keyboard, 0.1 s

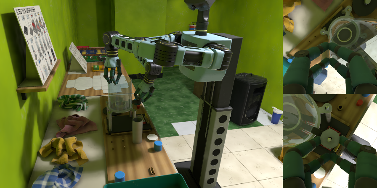R 12 517 1113, -25 93 28, 74 0 67, 29, tips 18 -22 131, 19 23 131, -19 6 126, -19 -6 126. L -140 385 1045, 0 100 -1, 47 1 88, 0, tips 18 3 131, 19 -8 132, -19 -6 131, -19 5 130. Base. Camera 1484, 1 40 92, 100 -2 0

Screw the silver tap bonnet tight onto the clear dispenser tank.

R> x15 thumb 0 -5 1 index 0 5 3 middle 0 1 1 ring 0 -1 1 L> thumb 0 1 1 index 0 -3 2 middle 0 -4 2 ring 0 3 2
